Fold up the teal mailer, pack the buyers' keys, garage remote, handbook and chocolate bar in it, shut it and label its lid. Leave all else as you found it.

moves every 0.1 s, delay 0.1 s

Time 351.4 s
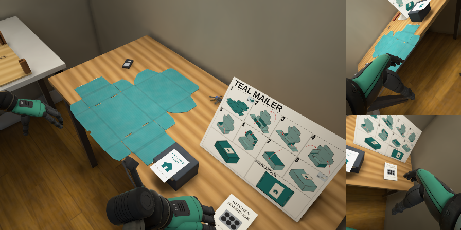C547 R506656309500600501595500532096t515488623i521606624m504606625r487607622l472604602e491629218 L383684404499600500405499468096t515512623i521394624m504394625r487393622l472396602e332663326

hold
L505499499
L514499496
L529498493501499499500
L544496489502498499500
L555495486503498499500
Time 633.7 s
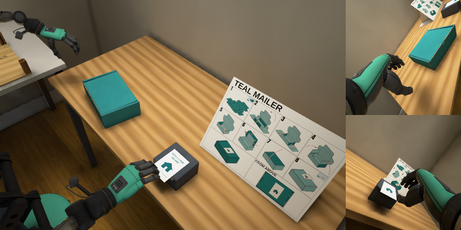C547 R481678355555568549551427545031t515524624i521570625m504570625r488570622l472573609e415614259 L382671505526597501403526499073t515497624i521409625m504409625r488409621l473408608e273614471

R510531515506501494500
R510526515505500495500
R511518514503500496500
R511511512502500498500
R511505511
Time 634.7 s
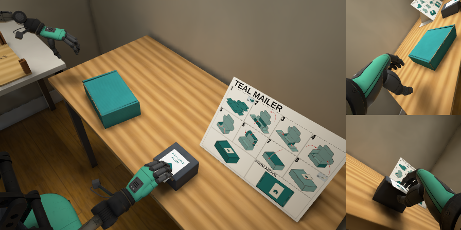C547 R491693366561558554543418538031t515524624i521570625m504570625r488570622l472573609e415641270 L382671505526597501403526499073t515497624i521409625m504409625r488409621l473408608e273614471

hold
R499499499
R497499498
R495498497
R494497496
R495497496
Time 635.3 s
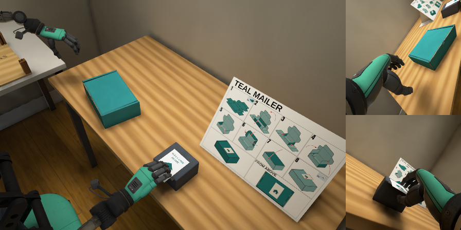C547 R489692365561558554544418538031t515524624i521570625m504570625r488570622l472573609e415639268 L382671505526597501403526499073t515497624i521409625m504409625r488409621l473408608e273614471

R496498497
hold
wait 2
Rt500506500i500495500m500495500r500495500l500495500
hold
Ri500495500m500495500r500495500l500495500
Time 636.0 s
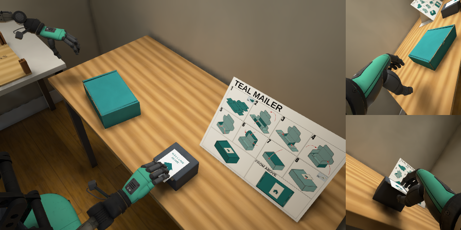C547 R488692364561558554544418538027t515526625i521568625m504568625r488568622l472570609e414638267 L382671505526597501403526499073t515497624i521409625m504409625r488409621l473408608e273614471

Rt500505500i500495500m500495500r500495500l500494500
Rt500504500i500495500m500495500r500495500l500494500
Rt500504500i500495500m500495500r500495500l501494500
Rt500505500i500495500m500495500r500494500l501494500
Rt500505500i500495500m500495500r500495500l500494500
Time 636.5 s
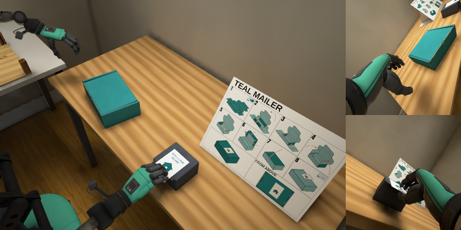C547 R488692364561558554544418538012t515533625i521560625m504560625r488560622l472562610e414638267 L382671505526597501403526499073t515497624i521409625m504409625r488409621l473408608e273614471

Rt500505500i500495500m500495500r500494500l500494500
Rt500505500i500495500m500495500r500494500l500494500
Rt500505500i500494500m500495500
Rt500503499i500498499m500499499r500495500l500496500
R500500500t501510496i500496498m500498498
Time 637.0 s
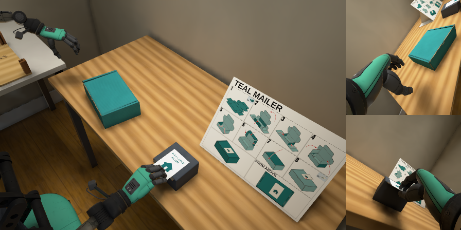C547 R488691364561557554543418538002t515537625i521554626m504554626r488552622l472553610e414638267 L382671505526597501403526499073t515497624i521409625m504409625r488409621l473408608e273614471

Rt502516493i499494496m501496497r500497499
Rt502518493i499492497r500496498
R500501500500500500500m501495498r501495498
Rt502515494m500495498
Ri500492497r501495498
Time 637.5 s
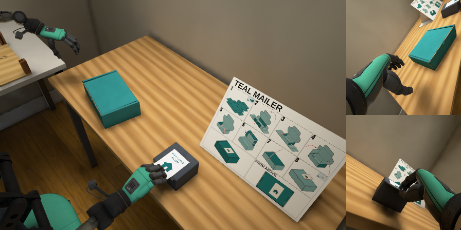C547 R488691364562557554543418538000t515541624i521553625m504554625r487552623l472551610e414638267 L382671505526597501403526499073t515497624i521409625m504409625r488409621l473408608e273614471

hold
R499501500
R499499499
R498496498
R497491497
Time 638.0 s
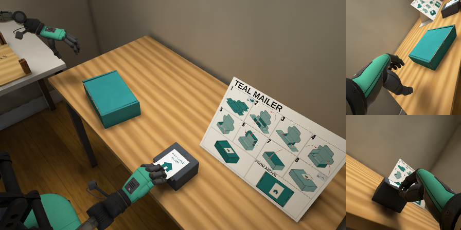C547 R489691364562557554543418538000t515541624i521553625m504553625r487551622l472551610e414638267 L382672505526597501403526499073t515497624i521409625m504409625r488409621l473408608e273614471

R495486496r501494497
R493480494501500499500 L499499499
R492476492502500498500t501513495r500498499
R491470490504500496500
R488465489505500495500
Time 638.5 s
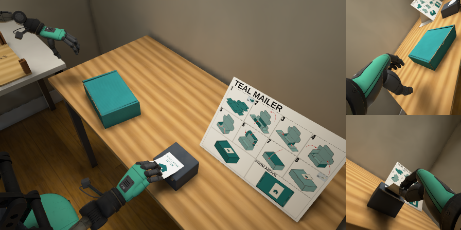C547 R485680361563554556541416536000t515542623i521553625m504553625r488546620l472551610e415628262 L382671505526597501403526499073t515497624i521409625m504409625r488409621l473408608e273614471

R486462488506500493500
R487464488506500493500
R490471490505500495500
R494480493504500497500
R497490497502500498500
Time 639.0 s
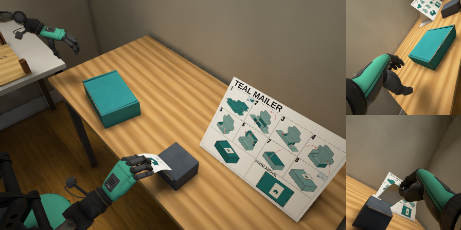C547 R479664356567544559533410529000t515542623i521553625m504553625r488546620l472551610e415616259 L382671505526597501403526499073t515497624i521409625m504409625r488409621l473408608e273614471

Rt501511496i499491496
hold
hold
R496500507
R491500517501501499500
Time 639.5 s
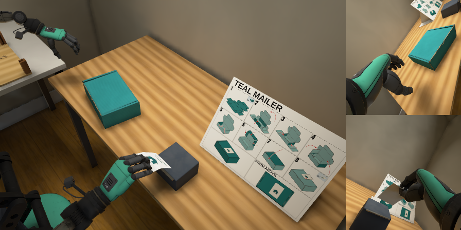C547 R478663356568542560532409528000t515542623i521553625m504553625r488546620l472551610e415614259 L382671505526597501403526499073t515497624i521409625m504409625r488409621l473408608e273614471

R484501532501502499500
R479501544501503498500e501543513
R474500552501503498500e500552520
R472500556502503498500
R471501556502503498500
